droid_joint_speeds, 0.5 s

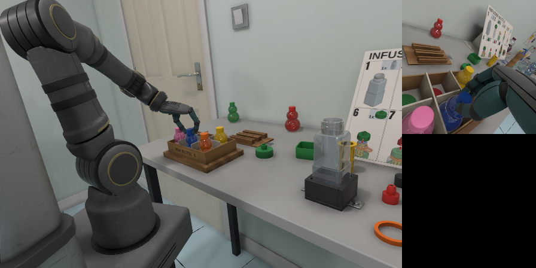R joints 18 -16 36 134 -43 62 126, 376 -21 99, 27 -10 -96, 13 -98 13, 16, tips 14 24 104, 18 54 105, 3 53 105. Torso joints 407. Base. Camera -290 -384 314, 86 42 -29, 40 -91 -13

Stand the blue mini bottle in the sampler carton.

[0.00, 0.01, 0.00, -0.01, 0.00, 0.01, 0.00, 0.97, -0.006, -0.032, 0.010, 0.002, 0.019, 0.006, 0.000, 0.008, 0.004, 0.000, 0.000, 0.000, 0.000]
